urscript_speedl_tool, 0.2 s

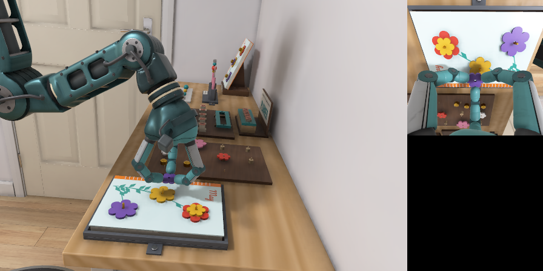R -39 320 510, 0 100 0, -86 0 51, 25, tips 0 -21 136, 18 11 137, -17 10 137. Camera 371, 3 40 92, 100 -9 0

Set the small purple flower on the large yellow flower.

speedl(in_tool([0.036, 0.011, 0.015, 0.00, 0.00, 0.00]), a=5)
rq_move(238)
set_thumb([0.000, 0.000, 0.000])
set_index([0.005, 0.000, 0.001])
set_middle([0.000, 0.000, 0.000])
